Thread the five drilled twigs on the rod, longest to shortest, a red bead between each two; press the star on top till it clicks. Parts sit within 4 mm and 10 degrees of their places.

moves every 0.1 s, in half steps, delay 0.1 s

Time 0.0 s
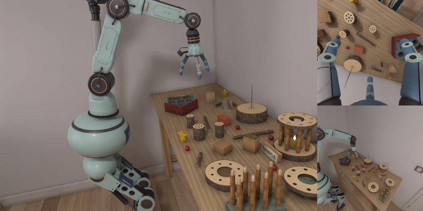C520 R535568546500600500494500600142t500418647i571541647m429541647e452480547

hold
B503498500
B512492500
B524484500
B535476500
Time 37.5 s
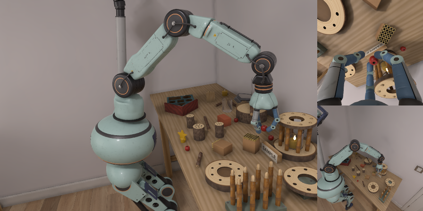C520 R583606461500600499586500552026t500477647i518510647m482510647e515501499

R510464595500530500500
R513464594501528502500
R516464595502528501500
R520464596502528499500
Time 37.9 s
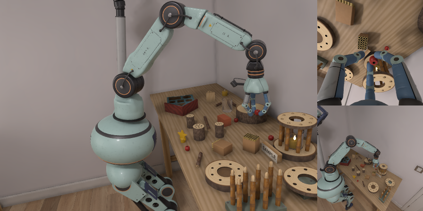C520 R585598482500600499595500532026t500477647i518510647m482510647e511495509

R524464595502530499500
R526464595502532501500
R530464593502532501500
R533464590502530499500
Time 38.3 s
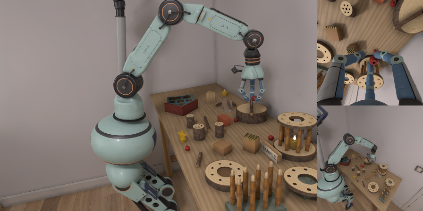C520 R590590503500600500600500509026t500477647i518510647m482510647e511493517

R537464589500530500500
R539464591500530500500
R543466587502528499500
R544466585502526499500
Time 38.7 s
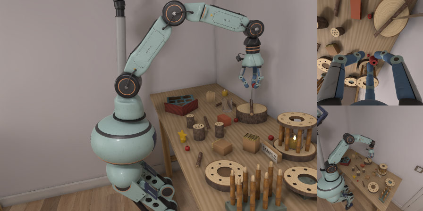C520 R598582523500600499599500486026t500477647i518510647m482510647e515496524

R542468579502524499500
R537472568502520499500
R527482548500514500500
R517490530500510500500
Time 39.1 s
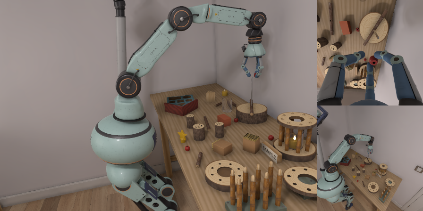C520 R607575539500600500595500470026t500477647i518510647m482510647e521503530

R508496512
hold
R500500500
hold
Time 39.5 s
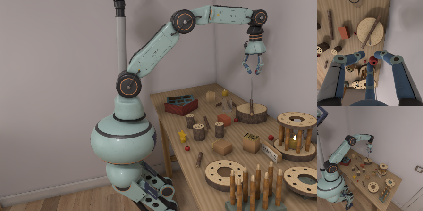C520 R608574542500600500594500467026t500477647i518510647m482510647e522504531

R500500500
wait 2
R495502510
R490504522
R484508532
R482510537
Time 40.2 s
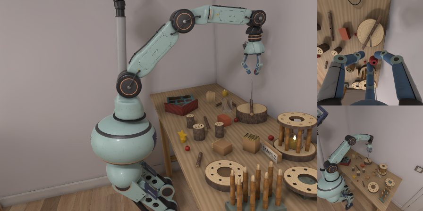C520 R607575545500600500594500467026t500477647i518510647m482510647e521503533

R488516524
R497520509
R500522500
R499520498
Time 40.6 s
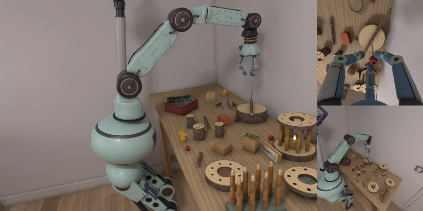C520 R605578549500600500594500467026t500477647i518510647m482510647e520502534

hold
R500502500
hold
hold
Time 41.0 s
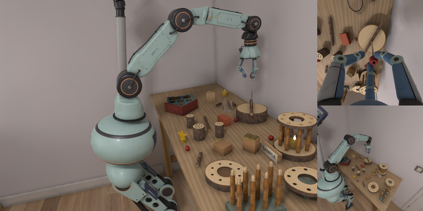C520 R605580549500600500594500467026t500477647i518510647m482510647e520502534

hold
R500512500
R500526500499500498500
R500538500497500488500
R498542501491502478500
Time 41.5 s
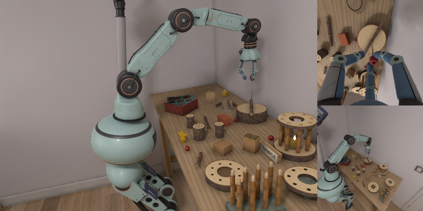C520 R605586549504600499594496467026t500477647i518510647m483510647e520501534

R494544500490502472500
R494544500488500468500
R496544499488500468500
R498544499488500468500
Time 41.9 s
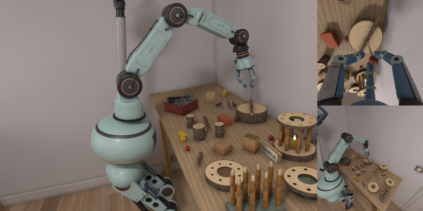C520 R605595549526596490590472468026t500477647i518510647m483510647e513495536

R498548499488500468500
R496550501490500472500
R497556503493500483500
R498564501498500494500
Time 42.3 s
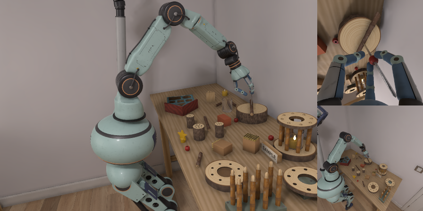C520 R604606549544588484583453471026t500477647i518510647m483510647e513496538

R500562500
R502556499
R500542500
R500524500
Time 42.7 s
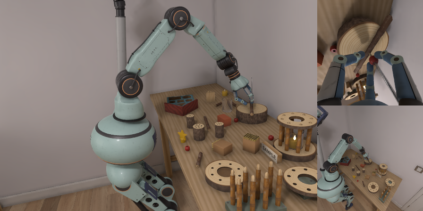C520 R604618549544588484583453470026t500477647i518510647m483510647e518501540

R499510498
hold
R500500500
hold
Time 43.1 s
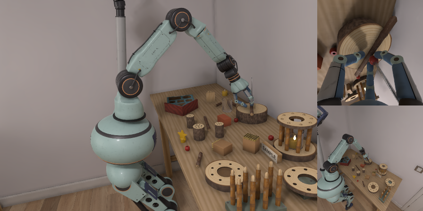C520 R604619549544588484583453470026t500477647i518510647m483510647e519502540

Ri495499499m504500499
Ri498500500m502500500
Rt500499500i501501500m499501500
Rt500496500i503502500m497502500
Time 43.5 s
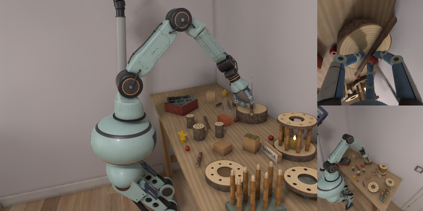C520 R604619549544588484583453470027t500477647i519511648m482510648e519502540

Rt500494500i504503499m496503499
Rt500497500i506504499m494504499
Ri504502499m496502500
hold
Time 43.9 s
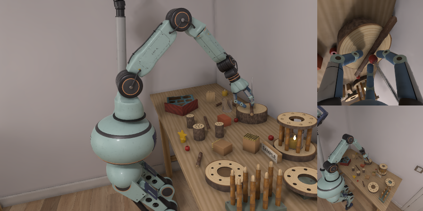C520 R604619549544588484583453470039t500472647i524514647m477514647e519502540

Rm499500500
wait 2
R500490500
R498476501
R490456503
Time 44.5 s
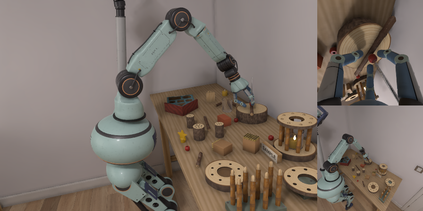C520 R604617549544588484583453470039t500472647i524514647m476514647e517500540

R475444507i499500500
R448448513
R427460513501498502500
R417488495503494512500
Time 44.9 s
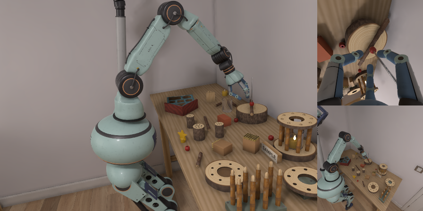C520 R594606551544588485583453471039t500472647i524514647m476514647e507491538

R416518477507488523500
R419536466508486527500
R420542461506486527500
R420544461505484525500
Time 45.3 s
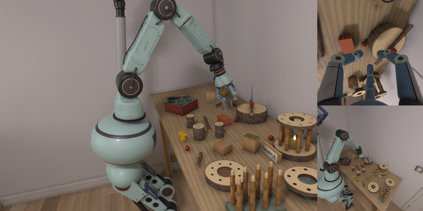C520 R575612545529595493593470478039t500472647i524514647m476514647e502487534

R420544461505486525500
R422544461505486525500
R422544461504486526500
R429538465503486524500
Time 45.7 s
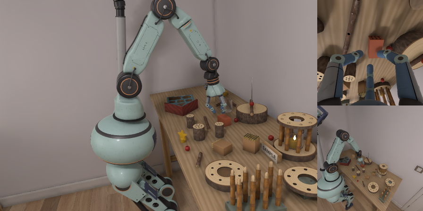C520 R557622536511599499599488487039t500472647i523514647m476514647e503487530

R439532470502488520500
R454524480500492515500
R471516488500496508500
R488508493
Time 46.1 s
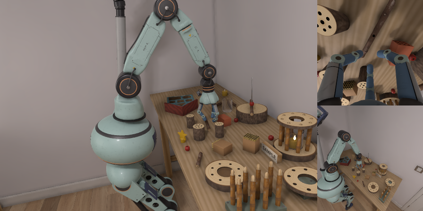C520 R547628532501600500600499494039t500472647i523514647m476514647e505488528

hold
hold
hold
hold
R500508500500498500500
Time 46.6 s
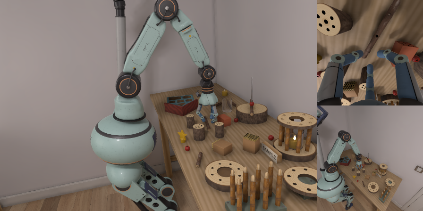C520 R546628531500600500600500494039t500472647i523514647m476514647e505488527

R498520499
R498532499
R499540498
R499536498
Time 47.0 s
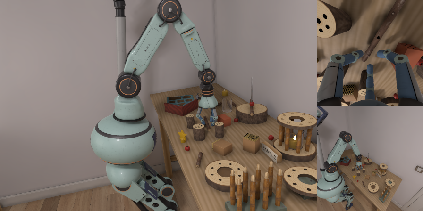C520 R546634531500600500600500495039t500472647i523514647m476514647e510492528

R500524500
R500518500
R500514500
R500508500
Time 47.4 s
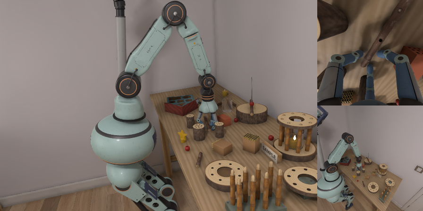C520 R546638531500600500600500495039t500473647i523514647m476514647e513495528

R500508500500498500500
Ri501500500
Rm501500500
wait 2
R498500501
